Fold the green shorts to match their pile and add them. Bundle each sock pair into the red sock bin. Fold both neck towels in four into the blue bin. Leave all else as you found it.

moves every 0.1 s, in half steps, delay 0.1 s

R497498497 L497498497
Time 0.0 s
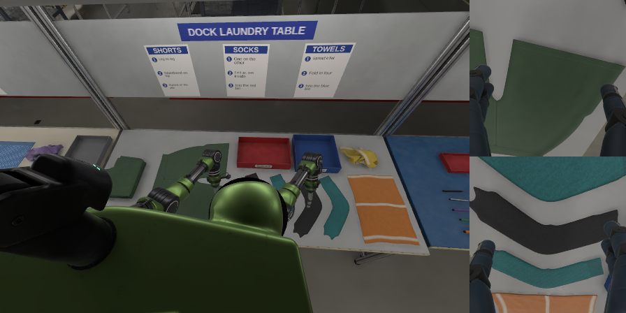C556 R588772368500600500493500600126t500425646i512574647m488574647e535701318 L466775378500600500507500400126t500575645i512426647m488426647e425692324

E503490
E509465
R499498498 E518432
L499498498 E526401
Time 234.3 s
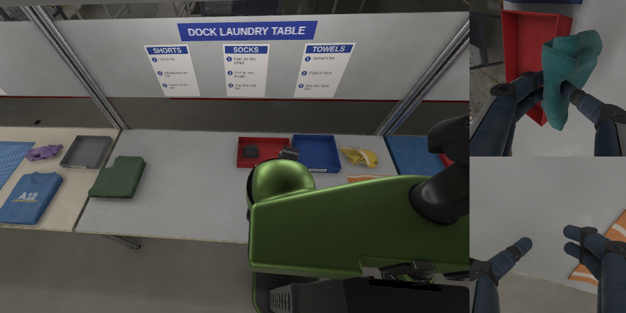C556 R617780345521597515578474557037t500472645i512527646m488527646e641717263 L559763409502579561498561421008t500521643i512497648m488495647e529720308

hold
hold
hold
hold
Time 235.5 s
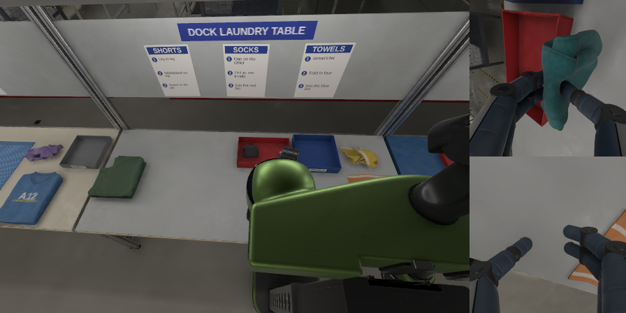C556 R617780345521597515578474557037t500472645i512527646m488527646e641717263 L559763409502579562498562421008t500521643i512497648m488495647e528720308

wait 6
L498494530504500500500
L497490564506500500500
L495488595508500499500
L494488605508502501500
L494488607510502501500
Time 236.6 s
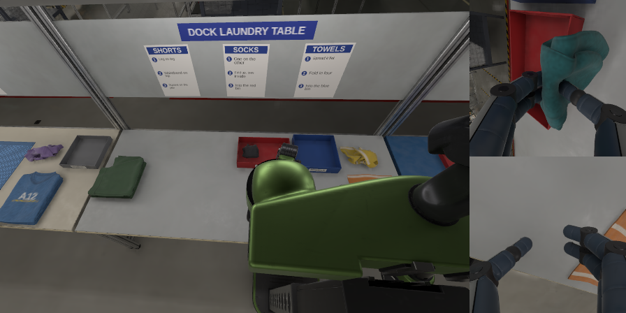C556 R617780345521597515578474557037t500472645i512527646m488527646e641717263 L559762419502577564499564423008t500521643i512497648m488495647e531718318

L496488605510502501500
L495490603508502499500m500520489
L497492602508502499500
L498494604506502500500
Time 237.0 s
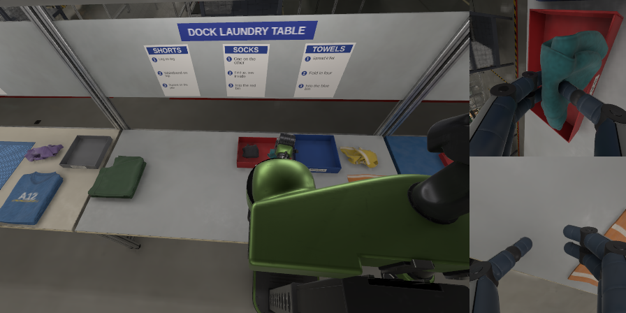C556 R617780345521597515578474557037t500472645i512527646m488527646e641717263 L558761437502574567498567426008t500521643i512496648m488495647e534714331

L498496606506502500500
L498498606506504500500
L500498604506504500500
L500500604506504500500
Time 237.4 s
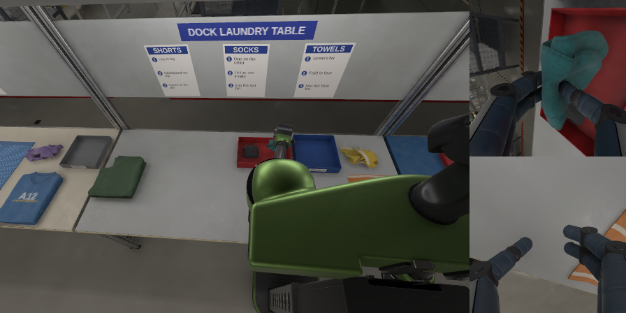C556 R617780345521597515578474557037t500472645i512527646m488527646e641717263 L558761455503572569497569428008t500521643i512496648m488495647e536706347

L501500598504504500500
L501500570
hold
hold
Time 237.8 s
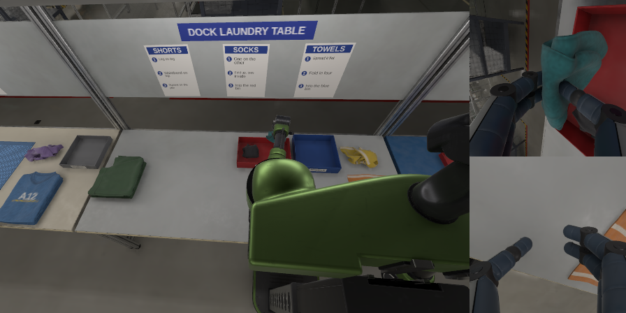C556 R617780345521597515578474557037t500472645i512527646m488527646e641717263 L559761470505571571496571430008t500521643i512496648m488495647e538696359

hold
hold
hold
hold
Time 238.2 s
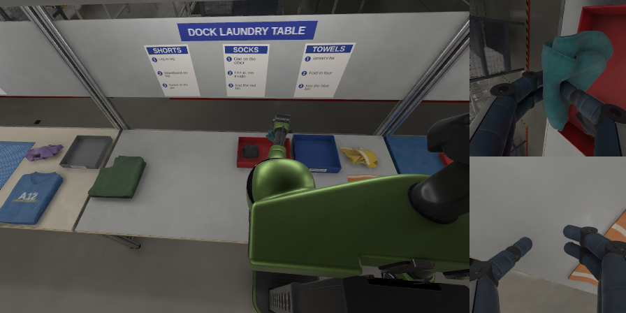C556 R617780345521597515578474557037t500472645i512527646m488527646e641717263 L559761470505571571495571430008t500521643i512496648m488495647e538696360

hold
L498496498
hold
hold
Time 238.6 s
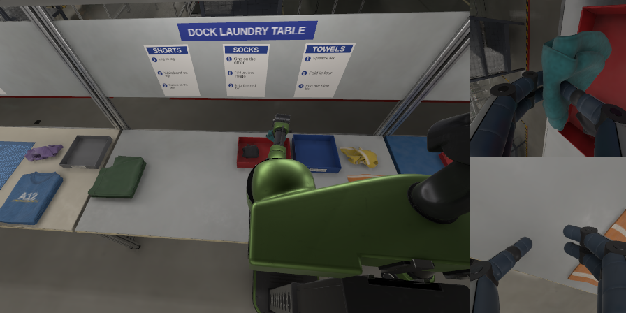C556 R617780345521597515578474557037t500472645i512527646m488527646e641717263 L559761470505571571495571430008t500521643i512496648m488495647e538696360

L500496498
hold
hold
hold
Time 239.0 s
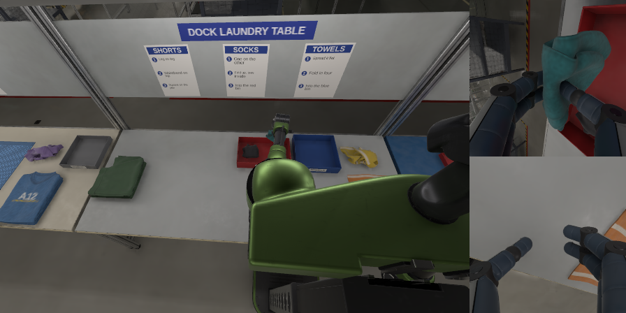C556 R617780345521597515578474557037t500472645i512527646m488527646e641717263 L559761470505571571496571430008t500521643i512496648m488495647e538696360

R500504498 L500504498
R500518498e500518502 L500516498e500516502
R500536498e500536502 L500534498e500534502
R500554498e500552502 L500554496e500550502
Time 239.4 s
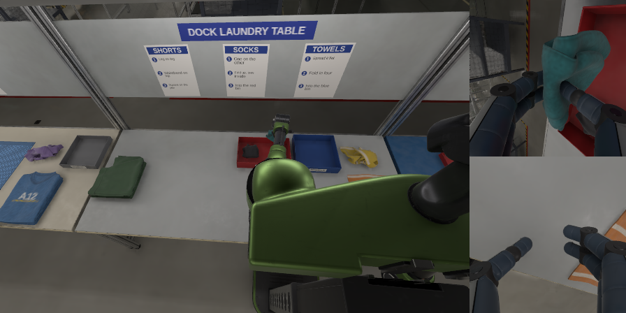C556 R617781345521597515578474557037t500472645i512527646m488527646e641719263 L559762471505570571496571430008t500521643i512496648m488495647e538698360

R500564498e500556502 L500564498e500554502
R500564498e500558502 L500564498e500554504
R500560498e500558502 L498560498e500554502
R500556498e500558502 L498554498e500556502
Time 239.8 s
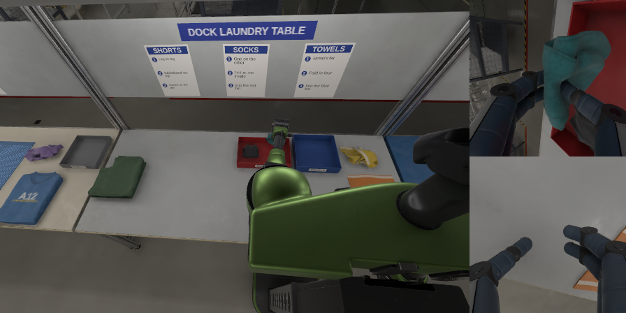C556 R617792345521597515578474557037t500472645i512527646m488527646e641729263 L559772471505571571495571430008t500521643i512496648m488495647e538707360

R498556498e500558502 L498554496e500556500
R498554498e500558502 L500552496e500556500
R498546498e500556502 L500544498e500556500
R500530498e500544502 L500528498e500544500
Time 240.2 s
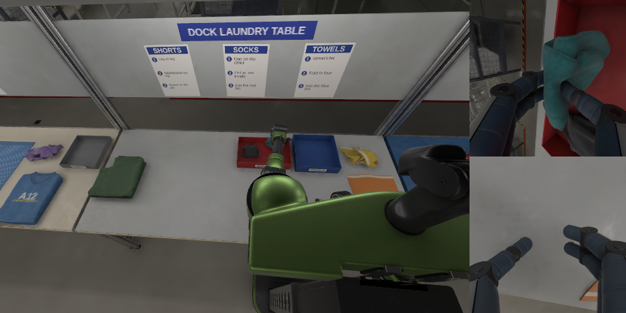C556 R617801345521597515578474557037t500472645i512527646m488527646e641738263 L559782470505571571495571430008t500521643i512496648m488495647e538716360

hold
hold
R500500498
L500500498
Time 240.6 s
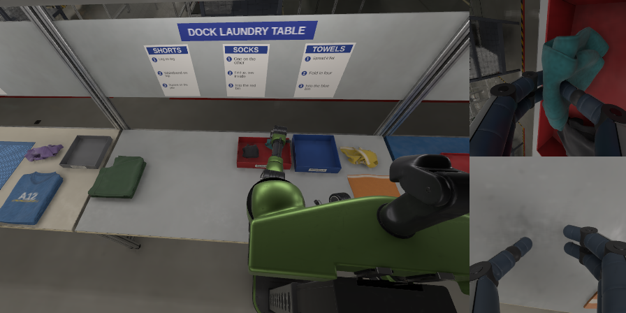C556 R617803345521597515578474557037t500472645i512527646m488527646e641741263 L559784470505571571495571430008t500521643i512496648m488495647e538720360

hold
hold
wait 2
L499510490496502500500
L499520482492502503500
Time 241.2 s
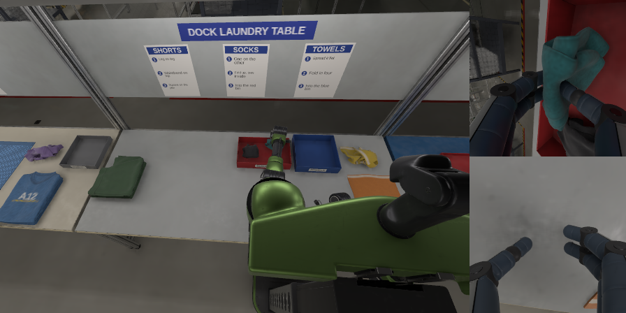C556 R617804345521597515578474557037t500472645i512527646m488527646e641741263 L559784471505571571495571430008t500521643i512496648m488495647e538719360

L498530476488502503500
L498534474488500503500
L498534472486500501500
L498534470486500501500
